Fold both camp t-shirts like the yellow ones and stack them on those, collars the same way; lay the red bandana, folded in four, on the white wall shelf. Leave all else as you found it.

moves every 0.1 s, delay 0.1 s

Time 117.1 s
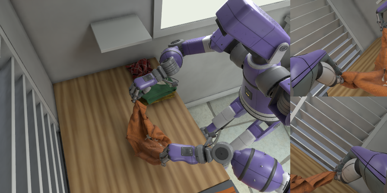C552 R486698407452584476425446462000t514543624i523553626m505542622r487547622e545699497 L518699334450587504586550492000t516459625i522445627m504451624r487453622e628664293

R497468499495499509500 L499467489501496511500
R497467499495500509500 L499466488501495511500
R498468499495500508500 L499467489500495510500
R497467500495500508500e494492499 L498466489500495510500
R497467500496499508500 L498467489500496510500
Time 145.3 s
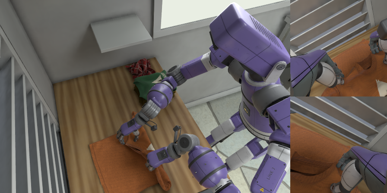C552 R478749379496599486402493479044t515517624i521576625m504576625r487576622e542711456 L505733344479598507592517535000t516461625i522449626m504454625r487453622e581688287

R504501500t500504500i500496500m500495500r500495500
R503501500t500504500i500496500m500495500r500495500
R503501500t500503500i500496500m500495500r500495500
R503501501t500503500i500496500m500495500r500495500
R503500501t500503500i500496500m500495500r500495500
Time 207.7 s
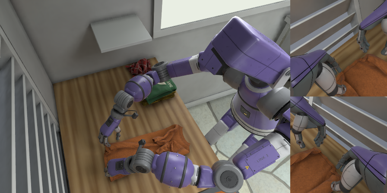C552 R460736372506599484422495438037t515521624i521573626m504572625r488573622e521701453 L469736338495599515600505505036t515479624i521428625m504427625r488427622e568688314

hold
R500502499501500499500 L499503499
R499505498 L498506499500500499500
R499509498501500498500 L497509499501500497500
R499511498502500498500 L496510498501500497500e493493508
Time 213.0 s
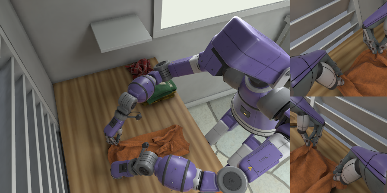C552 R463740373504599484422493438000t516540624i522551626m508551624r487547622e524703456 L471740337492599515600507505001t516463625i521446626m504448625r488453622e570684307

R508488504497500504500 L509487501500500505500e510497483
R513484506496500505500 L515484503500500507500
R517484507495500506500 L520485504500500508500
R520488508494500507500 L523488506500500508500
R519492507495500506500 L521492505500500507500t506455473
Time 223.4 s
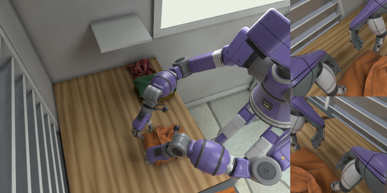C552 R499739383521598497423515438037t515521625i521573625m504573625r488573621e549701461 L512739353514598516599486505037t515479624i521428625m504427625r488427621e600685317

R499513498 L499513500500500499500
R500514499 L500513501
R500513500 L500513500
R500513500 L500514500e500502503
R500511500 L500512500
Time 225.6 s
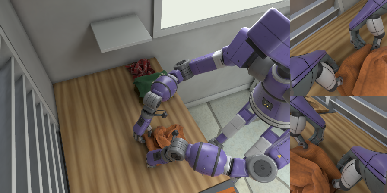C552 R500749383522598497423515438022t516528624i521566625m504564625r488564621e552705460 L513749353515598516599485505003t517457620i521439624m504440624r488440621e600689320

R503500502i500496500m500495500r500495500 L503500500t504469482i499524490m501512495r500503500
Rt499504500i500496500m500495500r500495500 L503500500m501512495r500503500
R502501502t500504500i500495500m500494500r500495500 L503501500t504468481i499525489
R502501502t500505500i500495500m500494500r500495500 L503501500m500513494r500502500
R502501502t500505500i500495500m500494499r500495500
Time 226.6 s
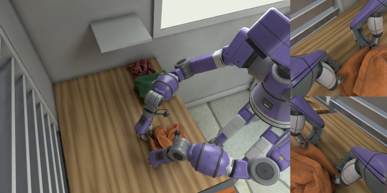C552 R502748384522598497423515438006t516533626i522556627m503552627r487548622e552705462 L515749353515598516599484504002t518457621i521439625m504441625r488446621e601689319

Ri499492498 Lm500514494
Rt501518495i499491496m500492497 Lr500501500
R500500501t503535486i498482491m501488494 L500500500t504466479i499527487
R501496501499500501500t506548474i497474486m502483491 L501496500500500502500
R502491501497500504500t506547472i497473485m502483490 L502491500500500505500i499528487
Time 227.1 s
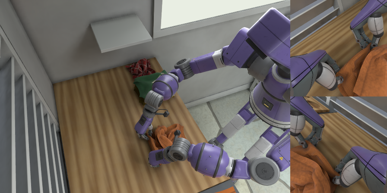C552 R502748384522598497423515438004t516533625i522553626m504551627r488547622e552705462 L515749353515598516599484504001t517457621i521439625m503442625r488447621e601689319

R503485502495500507500i497472485 L503485500500500508500t504465479
R505481503493500508500t507546473m503482490 L504480501499500511500r500501500
R505480503492500509500t507546473i497471485 L505480501499500512500m502514494
R505480503492500509500 L505481501500500512500
R505482503493500509500i497470484m503481489 L505482501500500512500m501515493
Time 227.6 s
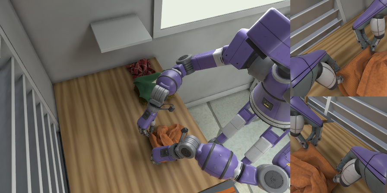C552 R503739385508599486422497437002t515535625i521553626m503552627r487547622e557703472 L516740354496599515600503504001t518457622i520439626m504442626r488448621e609691309

R506483503493500509500 L505482502500500512500
R505487502494500508500 L505486502500500509500t503465478e511502491
R503490501495500506500t506546473 L504490501500500507500e507501493
R501495500e502497507 L502495500i499529486r500501500
R501499500 L501499501500500501500
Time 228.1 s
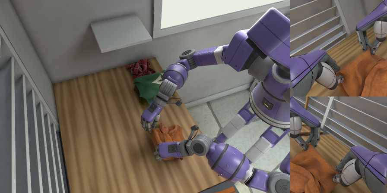C552 R505732386494597475424479439002t516536625i521553626m504552627r487547622e561702479 L518732354479597515598520504001t518456622i520439626m503442626r488448621e614692305

hold
L500501500
hold
hold
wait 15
R502494501498500502500 L502494500500499503500
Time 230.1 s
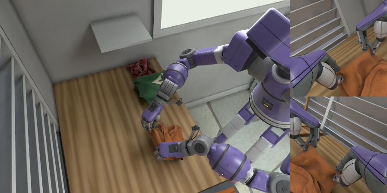C552 R505732386494597475424480439002t516535625i521553626m504552627r487547622e560702479 L518732354479597515598521504001t518456622i521439626m503442626r488449621e614692305

R503487502496500505500 L503487501500499506500
R505479502494500508500 L505479502499500510500
R506474502492500510500 L506474502499500513500
R505472502491500511500 L505472501499500514500
R504472502491500511500 L504472501499500514500
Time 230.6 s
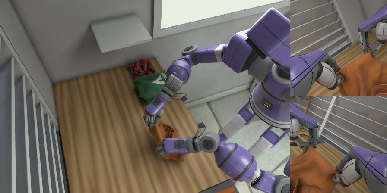C552 R507722386482592466427464442002t516536625i521553626m504552627r487547622e564701484 L520722355463592514593537505001t518456622i521439626m503442626r488449621e618694303

R503473502491500510500 L502473501500500514500e509504496
R501474501491500510500 L501474500500500514500
R499475500491500511500 L500475500499500514500
R498476499491500511500 L498476499499500513500
R497476499491500511500 L496476498500500513500
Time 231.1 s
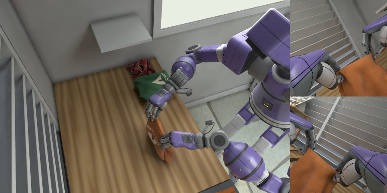C552 R507707386464579451437441450002t516536625i521553626m504552627r487547622e570702488 L519707355441579513580559504000t519456621i521438626m503442626r488449621e624697301

R496477499492500510500 L495477498500500513500i498530486
R495482498494500508500 L495482499499500511500
R496487498495500506500 L496487499499500508500
R497493500497500504500 L498494499500500505500m502516492
R499498500
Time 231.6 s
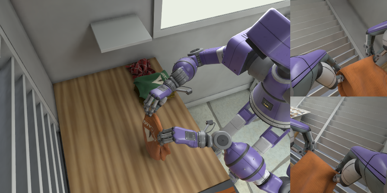C552 R505696385453567442447426458002t516536625i521554626m504552628r487547622e573707486 L516697354427567512568574503000t519455621i522438627m503442626r488449621e625701303

hold
hold
hold
hold
hold
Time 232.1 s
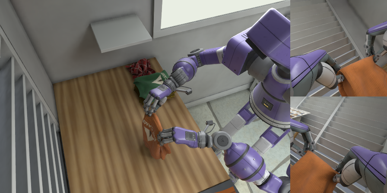C552 R504696385453566442448426458002t516536625i521553626m504552628r487547622e573707486 L516697354426566512567574503000t520455621i523438627m506442626r488449621e626701303

hold
hold
hold
hold
hold
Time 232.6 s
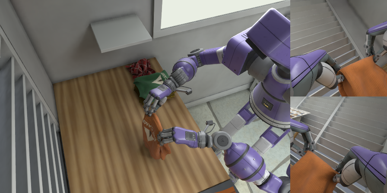C552 R504696385453566442448426458002t516536625i521553626m504552628r487547622e573707486 L516697354426566512567574503000t520455621i523438627m506442626r488449621e626701303

hold
hold
hold
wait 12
R500500499 L500499499
R500500497 L500499497e500496497 B500499498
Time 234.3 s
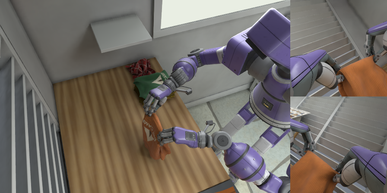C552 R504696385453566442448426458002t516536625i521553626m504552628r487547622e573707486 L516696354426566512567574503000t520455621i523438627m506442626r488449621e626701303

R501500495 L501500495500499500500e502496496 B499499496
R501500493500499500500 L502500493 B499499495
R501499490500498500500 L503500492500499500500 B498498494
R501500488500498500500 L503500489500498500500 B498497492
R501500487499498500500 L503500487500497500500 B498497490
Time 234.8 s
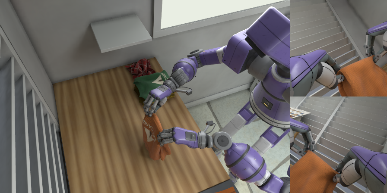C552 R505696384453566442448426458002t516536625i521553626m504552628r487547622e573708485 L517696354426566512567574503000t520455621i523438627m506442626r488449621e626700302

R501500485499498500500 L503500485 B497497488
R501500482500497500500 L504500483500498500500 B496496487
R502500480500497500500 L505500481500497500500 B496496486
R502500480500497500500 L505500481500496500500 B496496485
R501500477500497500500 L506500479500496500500 B496495483
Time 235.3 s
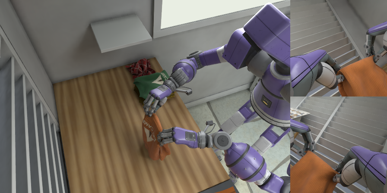C552 R505696385453566442448426458002t516536625i521553626m504552628r487547622e572711485 L516696354426566512567574503000t520455621i523438627m506442626r488449621e626700303

R502500475500496500500 L507500477500497500500e513496490 B496495482
R502500474500496500500 L506500475500496500500e514495489 B495494481
R502500473500496500500 L506499475500496500500e514495490 B495494481
R503499472500496500500 L507500474500496500500e516496490 B495494479
R503500471500496500500 L508500473500496500500e517496490 B494494478
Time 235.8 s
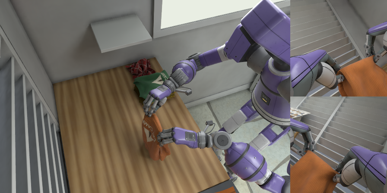C552 R504696385453566442448426458002t516536625i521553626m504552628r487547622e572713483 L516696354426566512567574503000t520455621i523438627m506442626r488449621e627697303

R503500469500495500500 L508500471500495500500e517496490 B494494478
R503499469500495500500 L508500470500495501500e518495490 B494493477
R503500468500496500500 L508501469500495500500 B494493477
R503500467500495500500 L508500469500495500500 B494493477
R503500467499495500500 L509500470500495500500 B494493476
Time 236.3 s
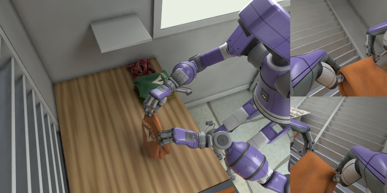C552 R504696384453566442448426458002t516536625i521553626m504552628r487547622e573714482 L516696353426566512567574503000t520455621i523438627m506442626r488449621e628695304

R503500467499495500500 L508500469500495500500 B494493476
R503500467500495500500 L508500469500495500500 B493493476
R503499467500495500500 L508500469500495500500 B493493476
R503499467500495500500 L509500470500495500500e518491489 B494493475
R503500467500495500500 L509500469500495500500 B494493475
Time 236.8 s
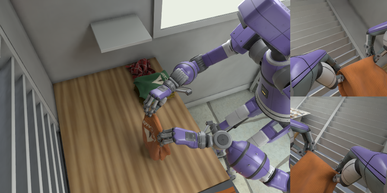C552 R504696384453566441448426458002t516536625i521553626m504552628r487547622e575714481 L516696354426566512567574504000t520455621i523438627m506442626r488449621e630692305

R502500469500496500500e491496480 L507500470500495500500 B494494477
R503499469500496500500 L508499470500495500500 B494494478
R503500468500495500500 L508500470500496500500 B494493477
R503500470500495500500 L508500472500496500500 B494493478
R502500472500496500500 L507500474500495500500 B495494479
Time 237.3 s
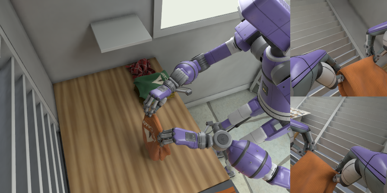C552 R504696384453566442448426458002t516536625i521553626m504552628r487547622e577712481 L516696353426566512567574503000t520455621i523438627m506442626r488449621e631687307

R503500472500496500500 L507500474500495500500 B495494480
R502500473500496500500 L506500474500496500500 B495495481
R502500475499497500500 L506500477500497500500 B495495482
R502500477499497500500 L506500478500497501500 B495495482
R502500479500497500500 L505500480500496501500e511489494 B496495484
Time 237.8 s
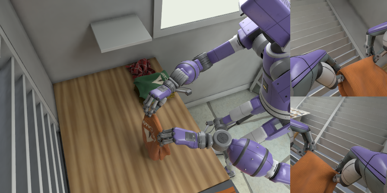C552 R504696384453566441448425458002t516536625i521553626m504552628r487547622e580709480 L516696353426566512567574503000t520455621i523438627m506442626r488449621e632682309

R502500481500497500500 L505500482500497500500e509489495 B497496486
R501500482500497500500 L504499483500497500500e508491496 B497496487
R501500483 L504501484e508493497 B497497488
R502500486500498500500 L504500487500498500500 B497497489
R501500489500498500500 L503500490500498500500 B498497492
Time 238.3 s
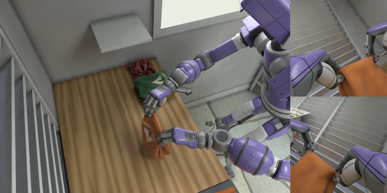C552 R504696384453566442448426458002t516536625i521553626m504552628r487547622e582707479 L516696354426566512567574503000t520455621i523438627m506442626r488449621e632678310

R500500491 L502500492 B498498493
R500500493500499500500 L501500493500499500500 B498499495
R501500495 L501500494500499500500 B499499496
R501499497 L501499497
R500500499
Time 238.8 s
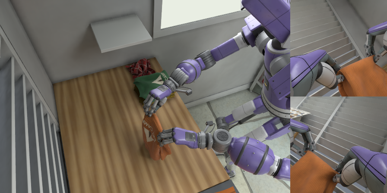C552 R504696385452566442448426458002t516536625i521553626m504552628r487547622e583705479 L516696354426566512567574503000t520455621i523438627m506442626r488449621e633675311

L500500500
hold
hold
hold
hold
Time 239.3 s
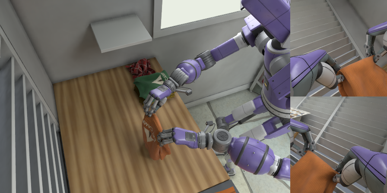C552 R504696384453566442448426458002t516536625i521553626m504552628r487547622e583705479 L516696353426566512567574503000t520455621i523438627m506442626r488449621e633675311

hold
hold
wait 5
R496499507499500501500 L496499507500500501500
R491499514 L492499514500500502500
R486500523498500502500 L486499523500500503500
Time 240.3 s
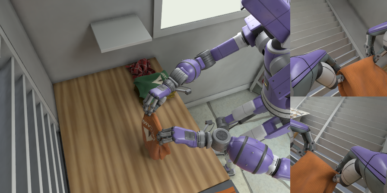C552 R503696386452565441449425459002t516536625i521553626m504552628r487547622e583705480 L515696355425565512566575503000t520455621i523438627m506442626r488449621e632676311

R483500529498501503500 L483499528500501504500
R482500531497501503500 L482499530499501504500
R482499532497501503500 L482499532499501505500
R482499532497501504500 L482499532500501505500
R482500532497501504500 L482499531500500505500e476520522
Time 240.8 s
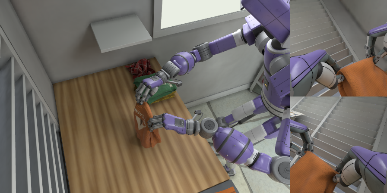C552 R494695402448560439452420463002t516536625i521553626m504552628r487547622e580701492 L506696371421560513560580502000t520455621i523438627m506442626r488449621e620690319

R483501532497500503500 L483500531500501505500
R483501531497501503500 L483500531500501505500
R483500532497502504500 L483500532500501505500
R483501532497501504500 L483500532500502506500
R483501532497501505500 L483501532500502506500e483516529
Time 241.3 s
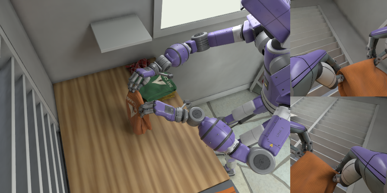C552 R484695419442552437458415469002t516536625i521553626m504552628r487547622e578693504 L496695389416552514553585501000t520455621i523438627m506442626r488449621e608701333

R483502531496502505500 L483501531500502506500e484514530
R483502531496503505500 L484501531500502507500e485515532
R484502531497502504500 L484502531500502506500t501467479
R485501533498502504500 L485502532500502505500
R486501533498501503500 L486501532501501504500
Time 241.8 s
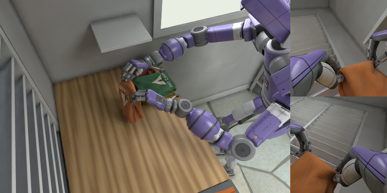C552 R475696437436542436465410476002t516536625i521553626m504552628r487547622e577686509 L486696406411543518543590499000t520454621i523437627m506442626r488449621e599709350

R487502533498500502500 L488501533501500503500
R488501534498500502500 L489500535500500503500e488503534
R490501534 L490501534500500503500e489500531
R492502534499501501500 L492501534
R494502528 L495501528i497532485
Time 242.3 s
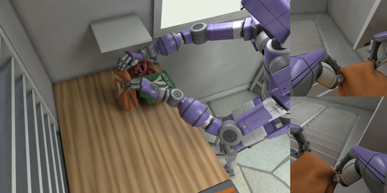C552 R468696458433538436469408479002t516536625i521553626m504552628r487547622e575682509 L480696427409537518538593499000t521454621i523437627m506441626r488449621e592712372

R496501520 L497500520
R498500509500500500500 L499500509
L500500502
R500500500 L500500500
hold
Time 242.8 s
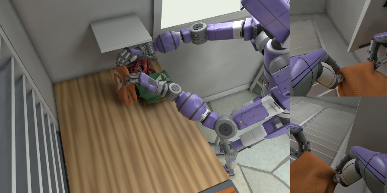C552 R467696463433537436469407479002t516536625i521553626m504552628r487547622e574681508 L479696432409537518538593499000t520454621i520437627m506442626r488449621e591711377

hold
hold
hold
L501499499
hold
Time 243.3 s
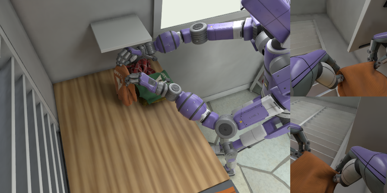C552 R467696463433537436469407479002t516536625i521553626m504552628r487547622e574681508 L479696432409537518538593499000t520454621i520437627m506442626r488449621e591711377

hold
hold
hold
hold
hold
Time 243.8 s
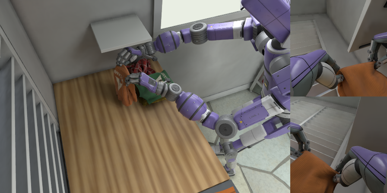C552 R467696463433537436469407479002t516536625i521553626m504552628r487547622e574681508 L479696432409537518538593499000t520454621i520437627m506442626r488449621e591711377

hold
hold
L500500500
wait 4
R505501502 L505500502
R510502505 L511501505
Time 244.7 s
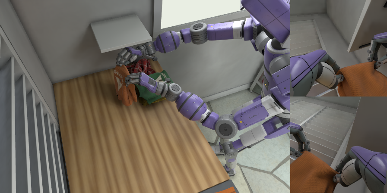C552 R467696463433537436469407479002t516536625i521553626m504552628r487547622e574681508 L479696432409537518538593499000t520454621i520437627m506442626r488449621e591711377

R517502509500500499500 L517502508500500499500
R521502510501500499500 L521502510
R523502511501499499500 L523503511500500498500
R523502510501499498500 L523503510500500498500e509506496
R523501510501500498500 L523502509500500498500e508505495
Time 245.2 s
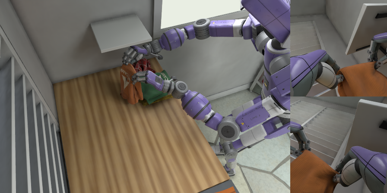C552 R476698467434539436467408478002t516536625i521553626m504552628r487547622e582683522 L488697436410539518540592499000t520454621i520437627m506442626r488449621e595716376

R524501509502500498500 L523501509500500497500
R524501509502500497500 L523501510500500496500
R523500510502499497500 L523500510500500496500
R523503510502499496500 L523503510500500496500
R522505509503500496500 L522504510500500495500
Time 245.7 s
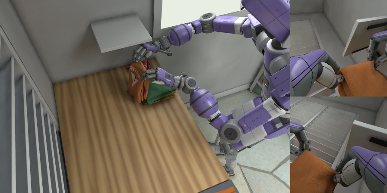C552 R490699473436545438462411474002t516536625i521553626m504552628r487547622e595681538 L503698442413545518546589499000t520454621i520437627m506442626r488449621e601720375

R521508508503500495500 L520508509500500494500
R519511508503500495500 L519511509500500494500e506505501
R518515507504499494500 L518514508500500493500
R516516506504499494500 L515516506500500493500
R512513505503500495500e507493507 L512514505499500494500
